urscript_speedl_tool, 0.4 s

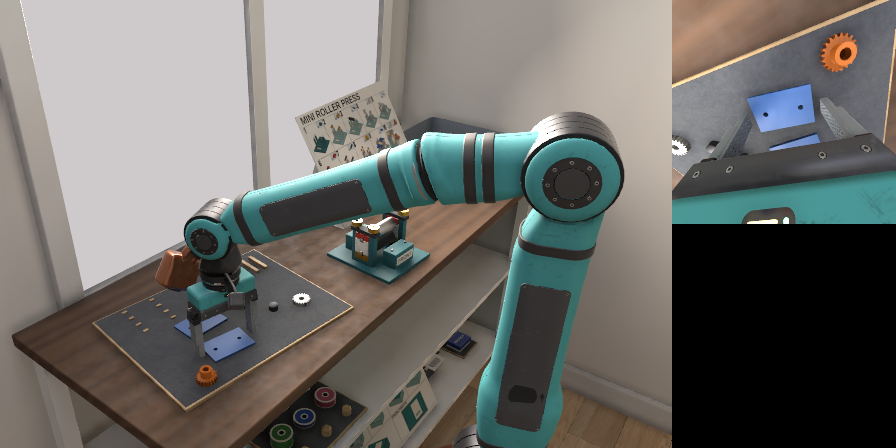R -189 710 881, 0 100 0, -77 0 -64, 96. Camera 740, 1 47 88, 100 -2 0

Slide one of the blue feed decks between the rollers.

speedl(in_tool([-0.001, -0.001, 0.007, 0.00, 0.00, 0.00]), a=5)
rq_move(32)
